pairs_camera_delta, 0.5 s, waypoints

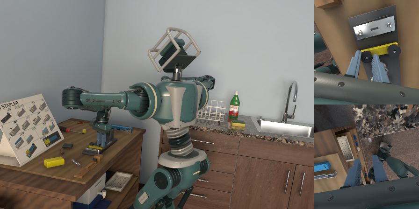R 40 37 1917, -9 98 19, 97 13 -20, 25. L -308 217 1502, -9 98 18, -76 -19 62, 24. Base. Camera 577, 9 -98 -19

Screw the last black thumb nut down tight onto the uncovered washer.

R: position x=+0 y=+0 z=+0 | L: position x=+0 y=+0 z=+0 rotation rx=-5.5 ry=+63.8 rz=+12.0 grip=-8 | base forward=+0 left=+0 turn_left=+0.0
